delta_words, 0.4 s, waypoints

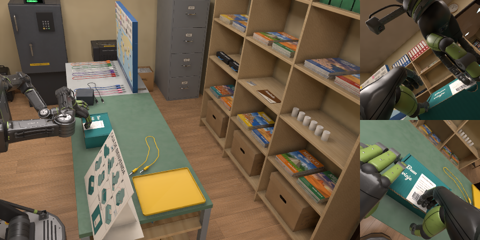R -504 958 1444, -18 98 -8, 92 19 35, 48, tips 15 15 124, 22 77 125, 4 78 125, -12 80 122, -28 82 110. L -507 942 1561, 83 47 30, -44 88 -18, 40, tips 15 -19 125, 21 -74 126, 4 -74 125, -12 -75 121, -27 -77 110. Base. Camera 1899, 4 52 85, 100 -7 0

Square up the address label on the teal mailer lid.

R right 28 down 6 near 2 tipnear 1 open 3t500500500i499505501m500502501r500500500l500500500 L left 1 down 5 tipaway 0 open 11t500511499i500500500m500500500r500500500l500500500 B500500500
